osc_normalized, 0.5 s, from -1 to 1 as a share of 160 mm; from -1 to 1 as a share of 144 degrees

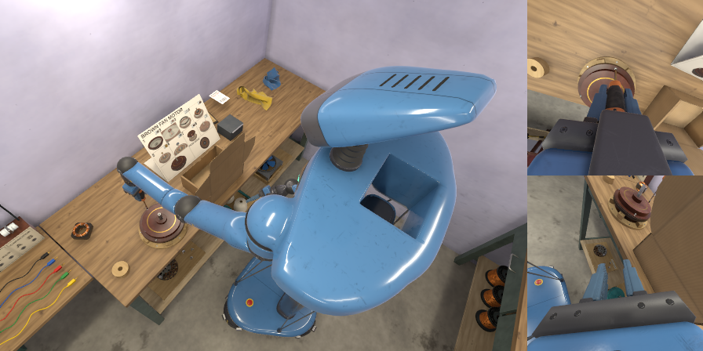R 320 -89 128, 55 63 -55, 81 -26 52, 30. L 705 223 209, 2 0 -100, 19 -98 0, 30. Base. Camera -8 502 1380, 25 -51 -83, -80 -58 11

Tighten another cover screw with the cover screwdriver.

[0.000, 0.000, 0.000, 0.000, 0.000, 0.000, 0.36, -0.004, -0.006, 0.002, -0.008, 0.004, 0.434, 1.00, 0.000, 0.000, 0.000]
